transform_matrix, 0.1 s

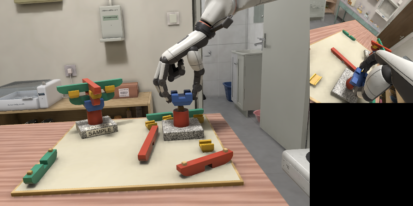R 537 -37 135, 0 0 -100, 100 0 0, 55, tips 22 27 177, 33 104 178, 9 104 178, -14 61 79, -31 60 72. Base. Camera 611 768 324, 1 -97 -25, -100 1 -6
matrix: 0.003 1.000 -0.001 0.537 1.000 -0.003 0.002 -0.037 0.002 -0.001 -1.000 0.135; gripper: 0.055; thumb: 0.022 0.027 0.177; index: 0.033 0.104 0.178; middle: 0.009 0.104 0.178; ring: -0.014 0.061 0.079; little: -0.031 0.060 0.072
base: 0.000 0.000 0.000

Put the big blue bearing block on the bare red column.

matrix: -0.010 1.000 0.000 0.539 1.000 0.010 0.010 -0.037 0.010 0.000 -1.000 0.134; gripper: 0.040; thumb: 0.024 0.059 0.169; index: 0.032 0.087 0.175; middle: 0.009 0.087 0.173; ring: -0.014 0.062 0.079
